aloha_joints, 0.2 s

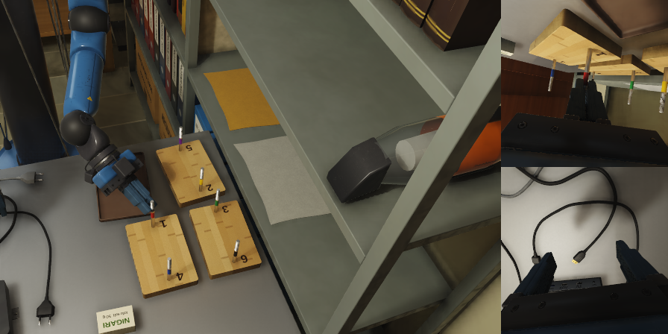R joints -6 21 85 0 -106 6, 558 -162 99, 0 0 -100, 0 100 0, 94. L joints -19 11 77 -54 -54 68, 646 174 87, 75 43 -50, -50 87 0, 7. Torso joints 733. Camera 1306 -16 1035, -55 36 -76, 42 90 12
[-0.335, 0.193, 1.342, -0.940, -0.947, 1.195, 0.07, -0.112, 0.369, 1.479, 0.000, -1.848, 0.112, 1.00, 0.733]

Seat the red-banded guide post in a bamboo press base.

[-0.336, 0.193, 1.335, -0.944, -0.944, 1.202, 0.00, -0.112, 0.369, 1.479, 0.000, -1.848, 0.112, 1.00, 0.733]
